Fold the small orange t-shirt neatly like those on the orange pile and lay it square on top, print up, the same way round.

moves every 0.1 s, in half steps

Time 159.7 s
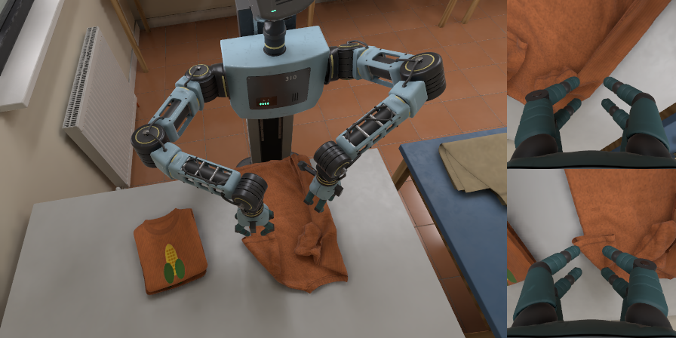C557 R486707333500600500600500502029t519477631i519523631m481523631r481477631e421656373 L536706350500600501565499576031t519524631i519476631m481477631r481524631e594632397

R469500504500490500500 L475510420496454499500
R469500504500492500500 L473518419496454499500
R469498504500492500500 L469528421498454500500
R469498504500492500500 L466536423498454500500
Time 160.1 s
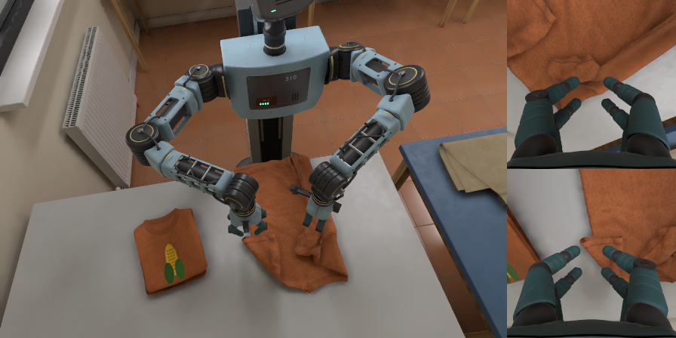C557 R481707333500600500600500507030t519477631i519523631m481523631r481477631e417656375 L532708337501600501544499590031t519524631i519476631m481476631r481524631e584636391

R469498504500490500500 L464542424498454500500
R471498504500490500500 L465544431498456500500
R475498505500492500500 L468544439498462502500
R481498505 L474536452496470501500
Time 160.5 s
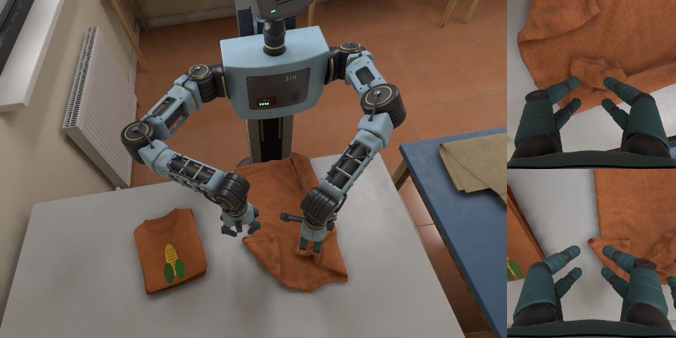C557 R476707333500600500599500512030t519477631i519523631m481523631r481477631e413657377 L526715325501600501521499598031t519524631i519476631m481476631r481524631e571645386

R487500504500496500500 L481528465496478501500
R494500503 L489516480496486499500
L495508491498492500500
R500498502
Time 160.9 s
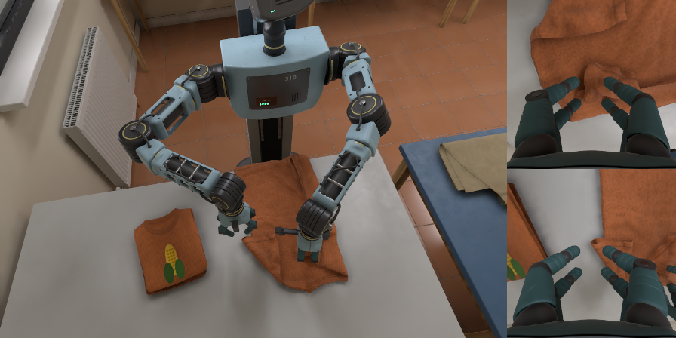C557 R474707333501600500599499513030t519477631i519523631m481523631r481477631e412657378 L524719320500600500511500599031t519524631i519476631m481476631r481524631e564650384

hold
hold
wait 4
L503498505
hold
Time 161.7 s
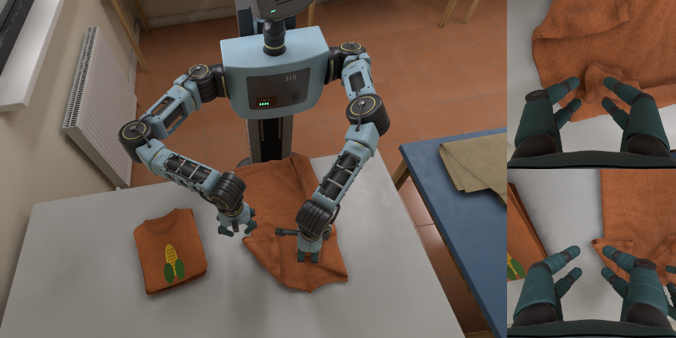C557 R474707333500600500599499513030t519477631i519523631m481523631r481477631e412657378 L524719320500600500511500599031t519524631i519476631m481476631r481524631e564650384

hold
hold
L502504502
L502510502e490502501
